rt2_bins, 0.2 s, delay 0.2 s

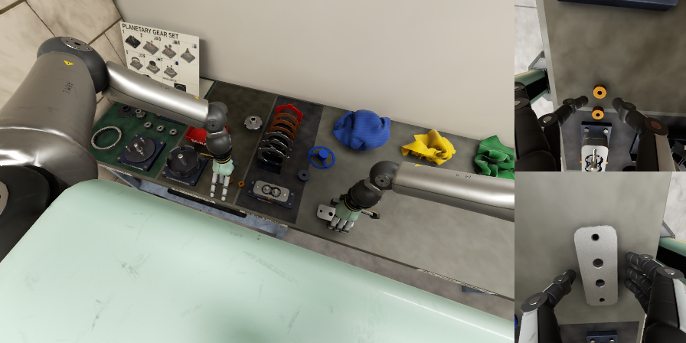R 412 -199 881, 0 0 -100, -100 -1 0, 74, tips 0 -46 145, 23 45 147, 0 45 146, -23 45 147. L 418 249 914, 0 0 -100, 100 1 0, 36, tips 0 27 145, 23 -102 129, 0 -26 146, -23 -103 129. Base. Head 19 62. Camera 116 21 1636, 44 15 -88, 33 -95 0

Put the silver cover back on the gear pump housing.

0 128 128 127 128 128 128 104 128 128 128 128 128 128 128 128 128 128 128 128 128 128 128 128 128 128 183 128 128 128 128 128 128 128 128 128 128 128 128 128 128 128 128 128
